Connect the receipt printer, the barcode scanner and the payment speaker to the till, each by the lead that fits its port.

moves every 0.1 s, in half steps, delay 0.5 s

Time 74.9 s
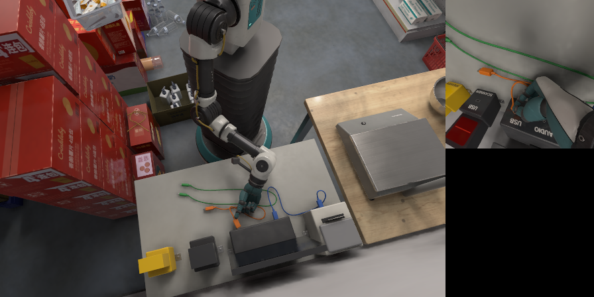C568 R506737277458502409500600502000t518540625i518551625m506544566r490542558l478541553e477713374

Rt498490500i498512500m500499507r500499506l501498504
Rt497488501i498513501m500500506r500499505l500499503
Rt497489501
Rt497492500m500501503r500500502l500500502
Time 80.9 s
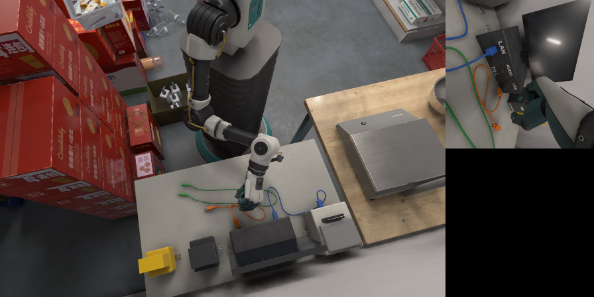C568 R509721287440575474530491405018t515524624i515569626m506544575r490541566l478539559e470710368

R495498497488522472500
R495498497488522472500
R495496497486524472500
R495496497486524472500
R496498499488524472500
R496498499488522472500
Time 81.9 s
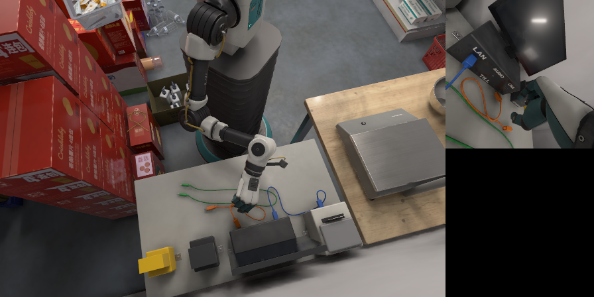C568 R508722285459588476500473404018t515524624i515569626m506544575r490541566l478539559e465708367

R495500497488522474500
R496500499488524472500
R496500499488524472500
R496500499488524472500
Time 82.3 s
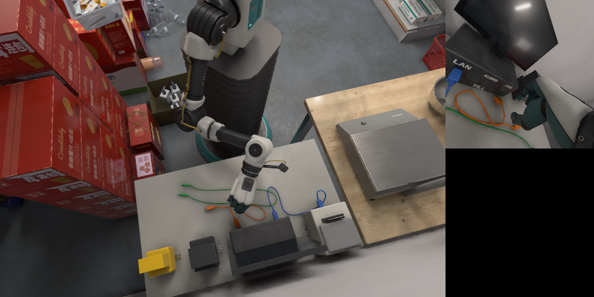C568 R507723284474593474478467408018t515524624i515569626m506544575r490541566l478539559e463707366

R496502499488522472500
R497502497488522472500
R497502497488524472500
R497502497488524472500
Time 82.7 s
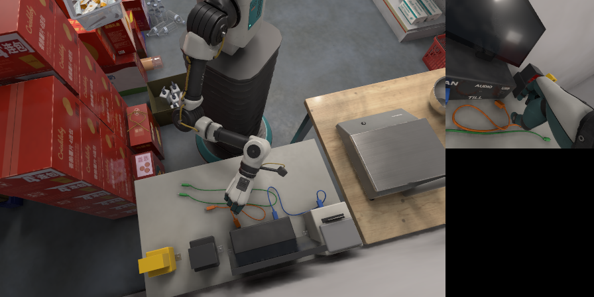C568 R507723283488594469456467417018t515524624i515569626m506544575r490541566l478539559e460706366

R498506498488524472500
R498506498488522472500
R497506497488522472500
R497506497488522472500
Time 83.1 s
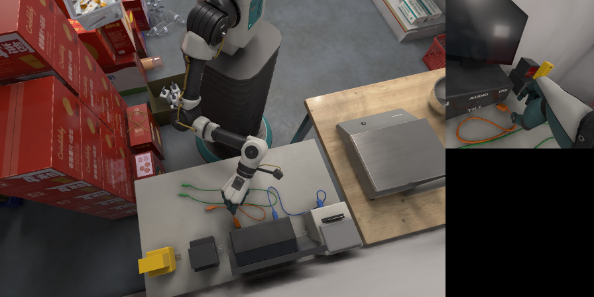C568 R506724282501592462437471428018t515524624i515569626m506544575r490541566l478539559e458705366

R497510497488524472500
R499512496488524472500
R499516494490522473500
R501520494491518477500
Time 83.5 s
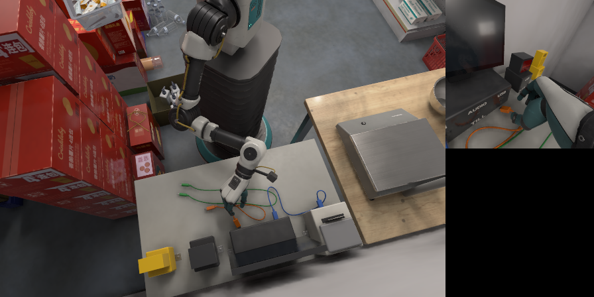C568 R506726281512587453421480442018t515524624i515569626m506544575r490541566l478539559e457705367

R502524491495512485500
R504524491496506493500
R505520493
R505514495
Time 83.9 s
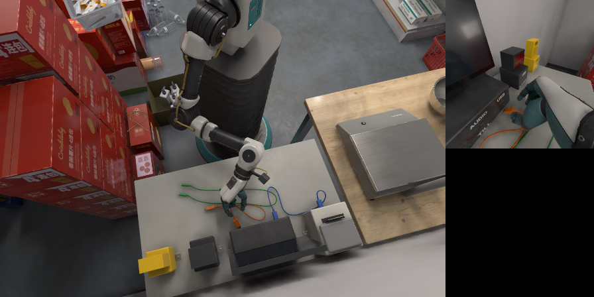C568 R505728279521579443410493458018t515524624i515569626m506544575r490541566l478539559e457706368

R503510497500498502500
R503506497
R502504500
hold
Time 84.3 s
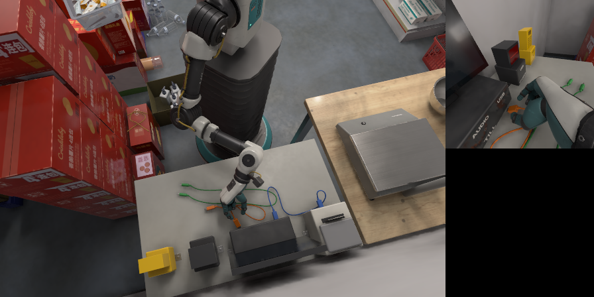C568 R506733277523575438406501465018t515524624i515569626m506544575r490541566l478539559e460707369

hold
hold
R503494495511498506500
R504492489525494511500
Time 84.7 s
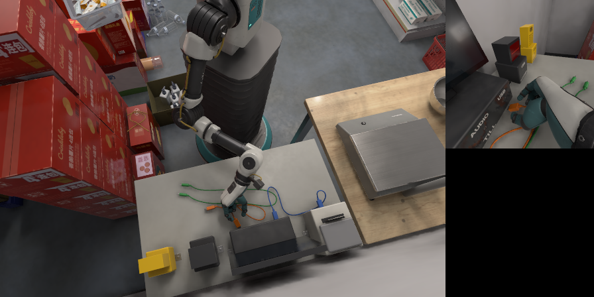C568 R506736276523575438407500464018t515524624i515569626m506544575r490541566l478539559e461708369

R505490485532492514500
R505492485532492516500
R506490482532494516500
R507490484532494516500
R505490485532492516500
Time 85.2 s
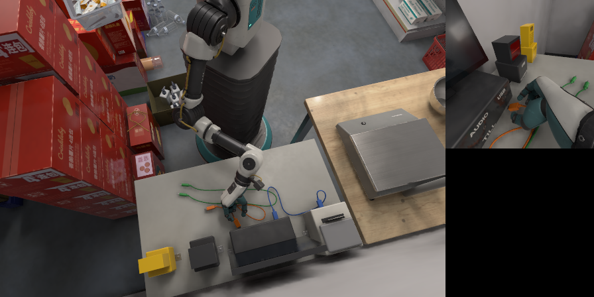C568 R506736276522579443407499463018t515524624i515569626m506544575r490541566l478539559e462707366

R503492485530492516500
R504494483530492516500
R505494485530494514500
R505494487529494512500
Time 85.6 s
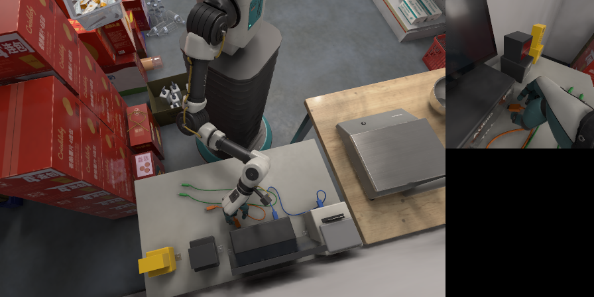C568 R507735273515592464409499458018t515524624i515569626m506544575r490541566l478539559e469704358

R504494491525494511500
R500504500514496507500
R497518505
R494526509
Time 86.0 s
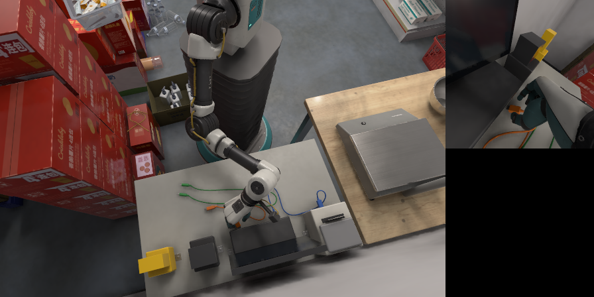C568 R507735270506599486412499453018t515524624i515569626m506544575r490541566l478539559e479701352

R492528512
R493520514i500501500
R495512513
R496508511
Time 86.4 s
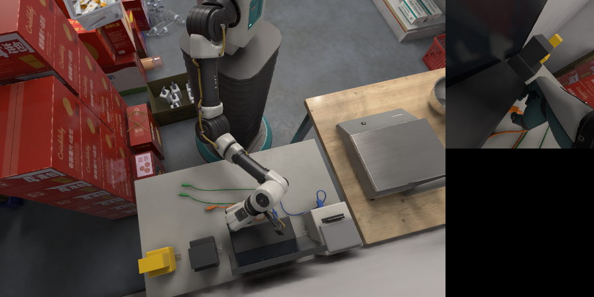C568 R507735270500600500413500451018t515524624i515569625m506544575r490541566l478539559e485699349

R498504509
hold
hold
hold
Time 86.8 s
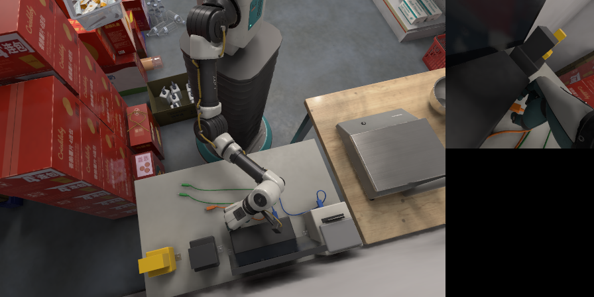C568 R505741272500600500413500450018t515524624i515570626m506544575r490541566l478539559e482701352

Rt500504500i500494500
hold
Rt500504501i500494500
Rt500503501i500494500
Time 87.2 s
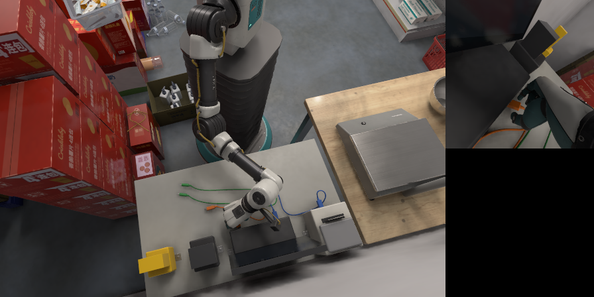C568 R505742273500600500413500450018t515524624i515570626m506544575r490541566l478539559e481701352

Rt500504500i500494500
Rt500506500i501494500
Rt500502499i500498499
Rt500507498i501493498m500500499r500500499
Rt501512496i502488495m500500497r500500497l501500498
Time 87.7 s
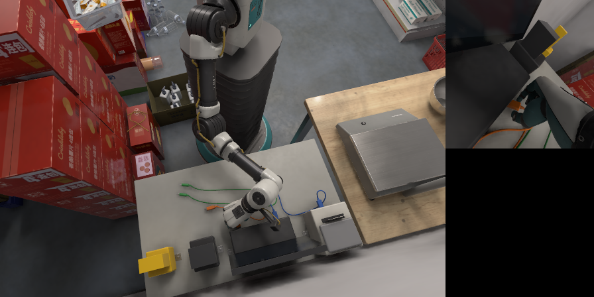C568 R505742273500600500413500450010t515528625i515563626m506544575r490541566l478539559e481701352

Rt502516495i503485494
R500492502m500500497r500500497l501500497
R502480500i502486495m500500497r500500497
R503466497m500500497r500500497l500500498
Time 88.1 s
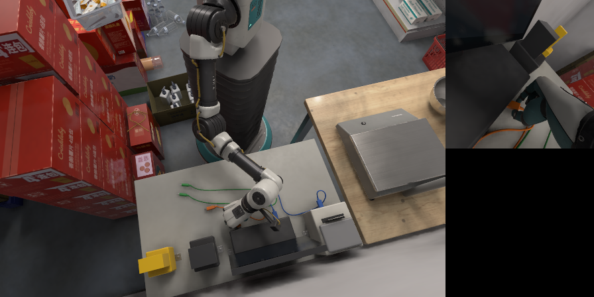C568 R505742273500600500413500450007t515530625i516560626m506544575r490540566l478539559e481701352

R507458492m500500497r500500497l500500498
R509456492
R507458492t502514496m500500497r500501497l500501498
R503468495
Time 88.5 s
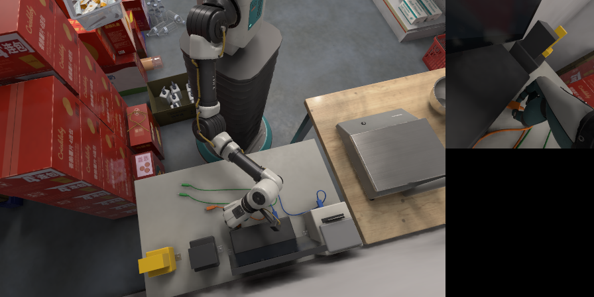C568 R505741272500600500413500450005t515531624i516559625m506544571r490540562l479540556e481701352

R502480498m500500497l500501498
Rm500500497r500501498l500501498
hold
R500498502
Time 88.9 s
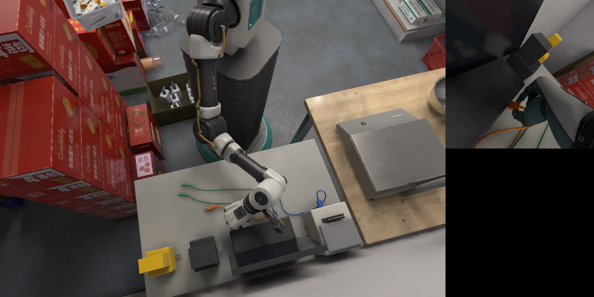C568 R506733271500600500413500450005t514531624i516559625m507544567r490541559l479540554e483699349

Rm500501499r499501499
hold
hold
R501490512487504497500
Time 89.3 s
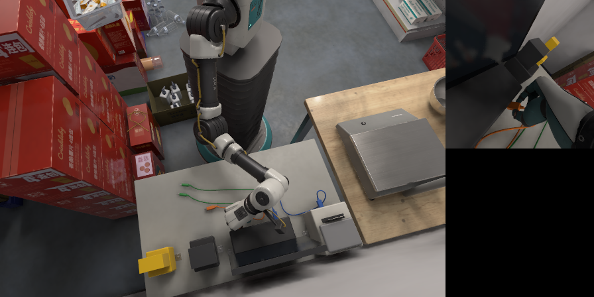C568 R506731270500600500413500450005t514531624i516559625m507544564r490542556l478541551e483698348

R499484525472508494500t504521493i504480492r500501500
R497482533466510493500t504524491i504477490
R495484536465512491500t504524491
R495488536467512491500i501476489
R493492536467512491500t506523491
R493494536467510491500
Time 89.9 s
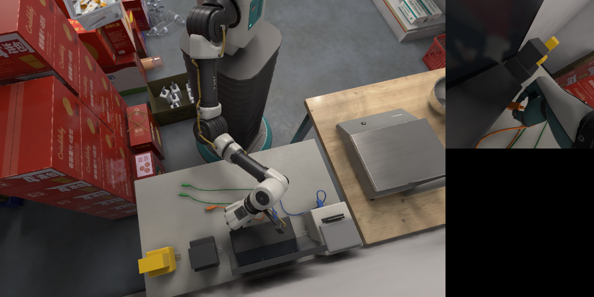C568 R507730271501600495412498452006t514531624i516559625m507545563r490542556l478542551e479700351

R491496537467510489500
R492492539466512487500
R489492537466512487500i504477490
R491498535468510486500
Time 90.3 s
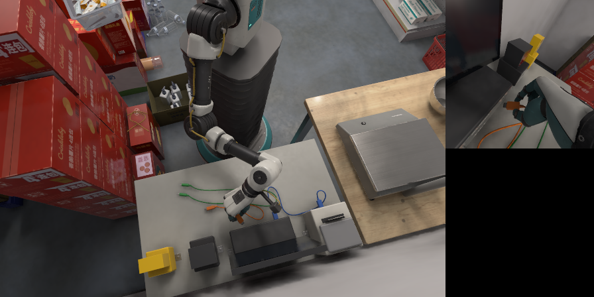C568 R506728277506595470409493460005t513532624i518559625m507545563r490543556l478542551e471704358

R491504526468508484500
R496514511470508484500
R501524494472508485500
R507528476482506492500
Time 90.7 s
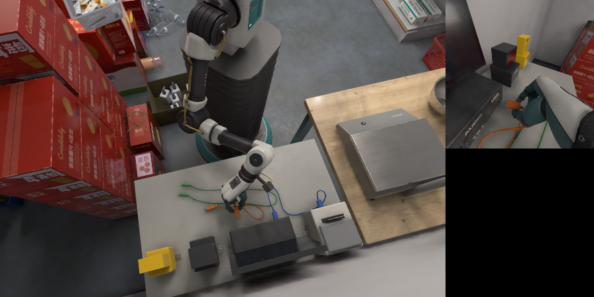C568 R504726283510586450405492468005t516532624i516559625m507545563r490543556l478542551e465707366

R509526465491502496500
R509520467
R507516474500500500500
R506510482
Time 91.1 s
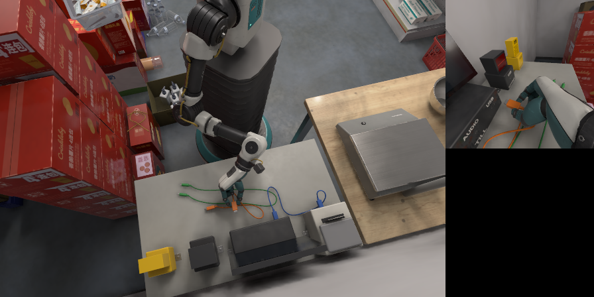C568 R503728287515569429403497477005t517532624i516559625m507545563r490543556l478542551e460710376

R505506487
R504504491t502523492
R503502493
hold
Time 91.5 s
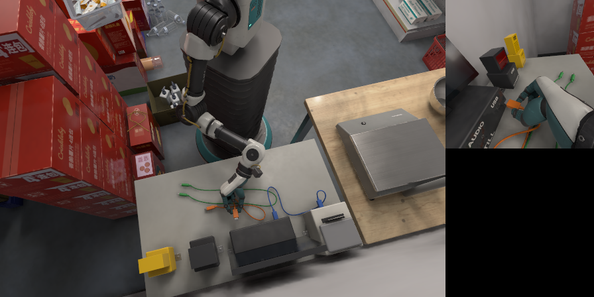C568 R504733281516564425402499479005t517532624i516559625m507545563r490543556l478542551e463711375

R502498500
hold
hold
R500496502
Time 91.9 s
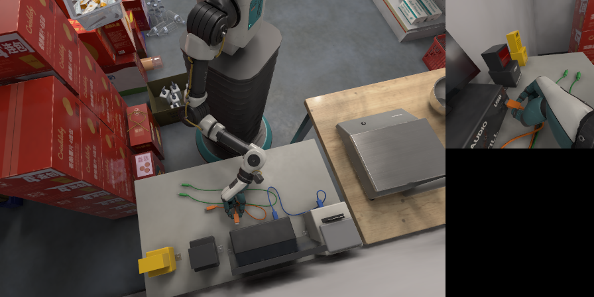C568 R505735277515564425402499479005t517532624i516559625m507545563r490543556l478542551e466711373

hold
hold
hold
hold
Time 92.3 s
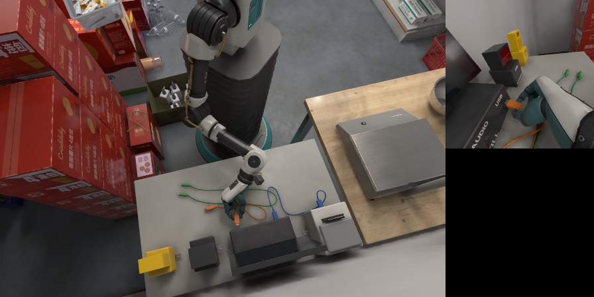C568 R505735277515564425402499479005t516532624i516559625m507545563r490543556l478542551e466711373

hold
hold
hold
hold
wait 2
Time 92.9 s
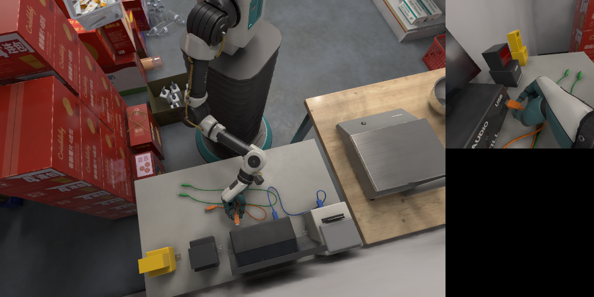C568 R505735277515564425402499479005t516532624i516559625m507545563r490543556l478542551e466711373

hold
R502498498507494505500
R501498496514488507500
R501496494516484509500
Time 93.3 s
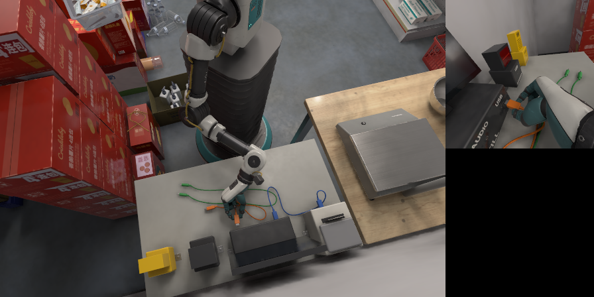C568 R505735277515564425402499479005t516532624i516559625m507545563r490543556l478542551e466711373

R501496494516486509500
R503498495514488507500
R503496497509492504500t502523491i505476489
hold
hold
